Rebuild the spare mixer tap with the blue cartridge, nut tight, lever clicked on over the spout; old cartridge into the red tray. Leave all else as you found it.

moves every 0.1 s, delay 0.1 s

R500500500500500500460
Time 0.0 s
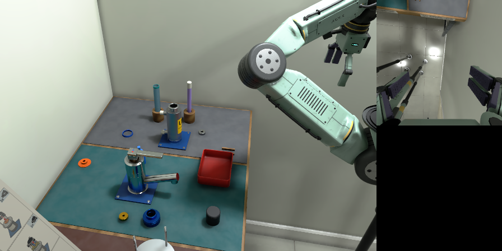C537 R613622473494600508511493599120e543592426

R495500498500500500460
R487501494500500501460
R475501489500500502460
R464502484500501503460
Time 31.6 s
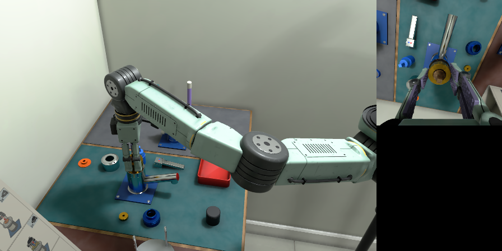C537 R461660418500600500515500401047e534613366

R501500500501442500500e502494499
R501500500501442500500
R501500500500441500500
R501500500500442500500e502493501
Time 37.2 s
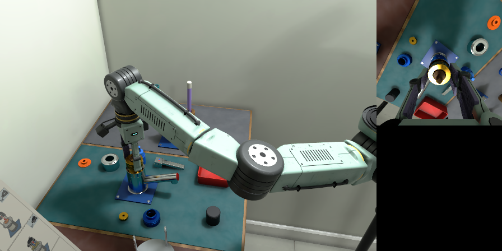C537 R461660418500600500458500591046e533619366

R500500500500448500500
R500500500500447500500
R500500500500447500500e501496500
R500500500500447500500
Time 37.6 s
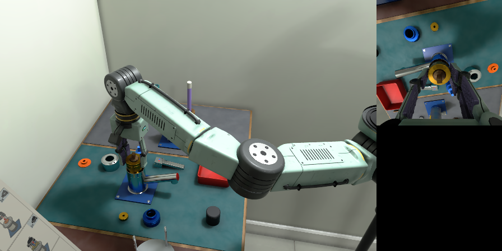C537 R461660418500600500404500527046e533618366

R500500500500446500500
R500499500500447500500e501496500
R500499500500447500500
R500498500500447500500e502494500
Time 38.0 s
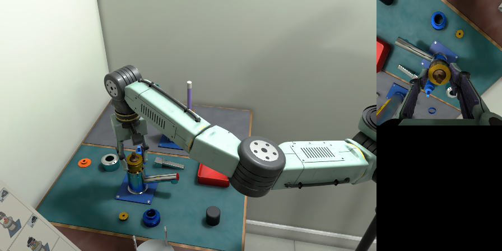C537 R461659418500600500412500453046e533617366

R500498500500447500500
R500497500500446500500e502493501
R500496500500446500500
R500497500500450500500
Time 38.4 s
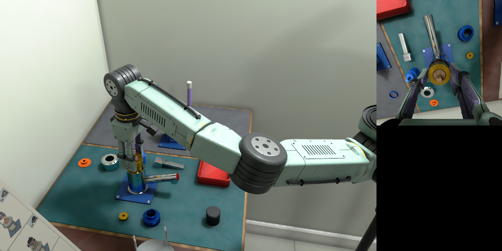C537 R461659418500600500470500404046e533614367

R500499500501469500500e502495499
R500500500500487500500
hold
R500500501500500500500
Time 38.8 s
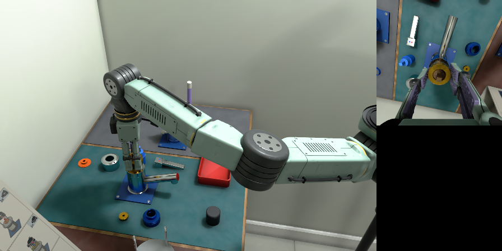C537 R461658418500600500508500400046e534612367

R500498500
R501491500
R501482500
R501471500500501500500
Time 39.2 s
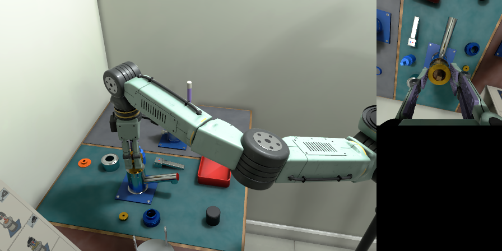C537 R461656418500600500508500400046e534612367

R502464498500504500500
R511470493500518500500
R521484486500532500500e512492478
R526496482500540500500e516498468
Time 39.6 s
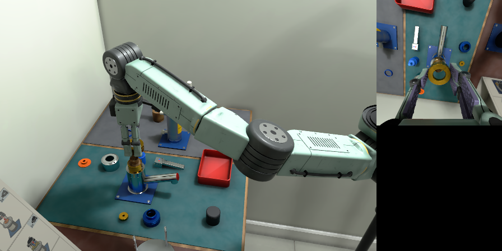C537 R464644416500600500490500400046e535607368

R527504482500541500500e516503467
R528513482500542499500e514512467
R527519482500542499500e515515467
R527527482500542499500e515520468
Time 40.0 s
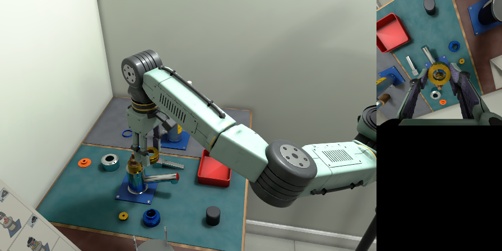C537 R475647408499600500436500423046e542608354

R528533482500543499500e517523468
R527538483500541499500e521515470
R526542484500540500500e522513472
R523543485500536500500e519520475
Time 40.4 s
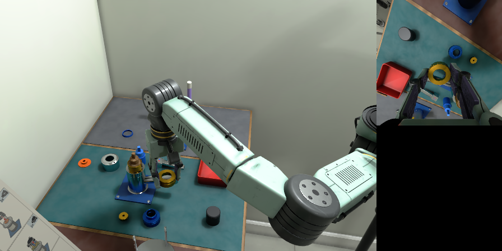C537 R486661400500600500404500473046e549616340

R521544486500533499500e516527478
R516541490500524499500e512525484
R510534494500514500500e508519490
R504525497500507500500e504513495
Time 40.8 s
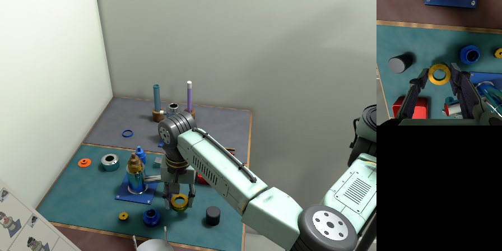C537 R494679395500600500401500515046e556625330

R501517499e500509499
Re500503500
R500502501
hold
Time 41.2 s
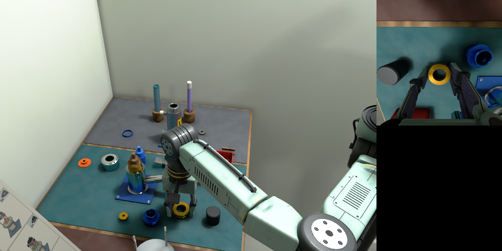C537 R494685395500600500402500519046e556629329

hold
R500500500500500500511
hold
hold
R500498499
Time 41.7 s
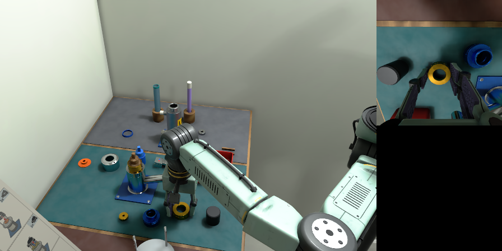C537 R494685395500600500402500519050e556629329

R500492500
R500484500
R499472501500501500500
R497463501499503501500
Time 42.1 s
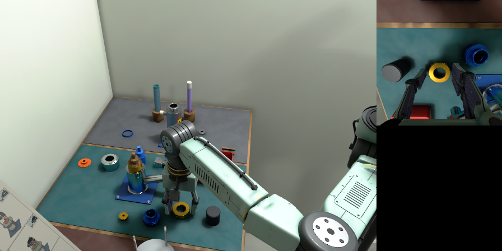C537 R494682395500600500402500519057e556628329

R494458504498508503500e496476508
R489457507497516504500e493473512
R481462512495525506500
R475470516493533509500
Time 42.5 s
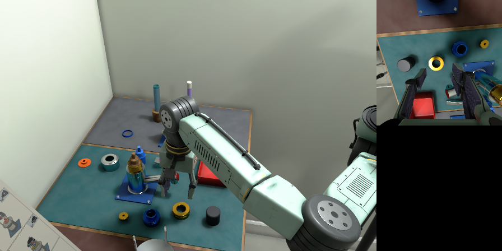C537 R492665396496600498405497531057e555619332

R472478518492537511500e487490516
R471481519492539511500e489492514
R471482519492539511500e491493512
R471483520492539511500e492495511
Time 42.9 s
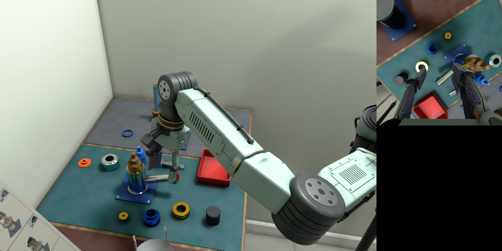C537 R482655403482598494428491569057e550614340

R472483519492539511500e494498508
R473485519493539511500e494502506
R472492519493538511500e494507504
R474501517493535510500e495510502
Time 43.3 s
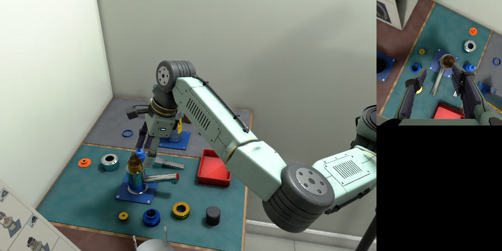C537 R470647412463593500485493599057e547613344

R484515511495523507500
R494523504
R499523501
R501517500
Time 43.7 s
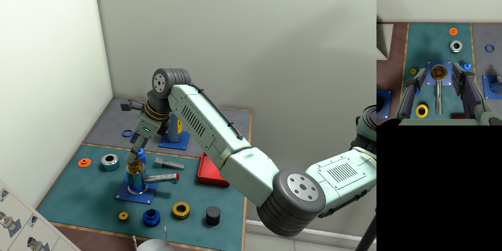C537 R463650418456589508518500598057e545618344

R501510499
hold
R500500500
hold
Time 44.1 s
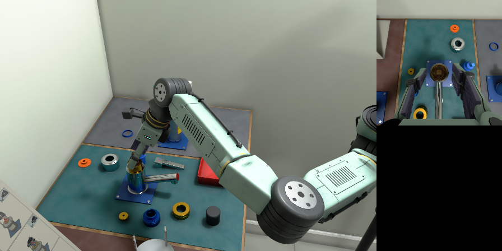C537 R463656418455589508518500598057e545621343

R500500500500500500460
R500500500500501500460
R500500500500501500460
R500500500500500500460
R500500500500499500460
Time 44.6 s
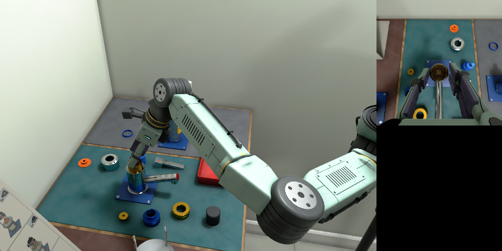C537 R463656418455589509519500598044e545621343

R500500500500500500464
hold
hold
hold
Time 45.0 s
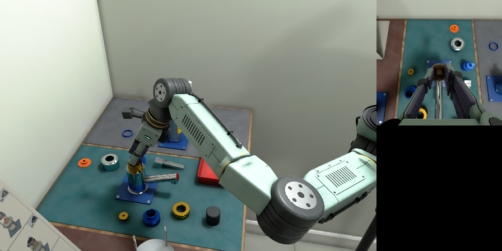C537 R463656418455589509519500598023e545621343

hold
R500499500
R500492500
R500483500
